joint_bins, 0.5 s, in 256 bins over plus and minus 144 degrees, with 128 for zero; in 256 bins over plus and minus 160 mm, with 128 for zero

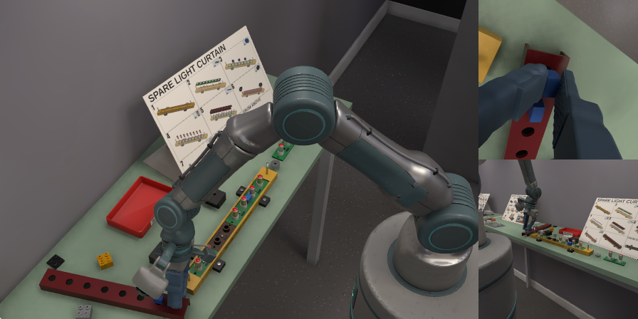R joints -22 43 104 32 35 -16, 524 277 55, -7 30 -95, -18 94 30, 12. Torso joints 245. Base. Camera 75 899 1276, 30 -64 -71, -91 -42 0

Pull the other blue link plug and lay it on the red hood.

128 129 128 128 128 128 0 128 128 128 128
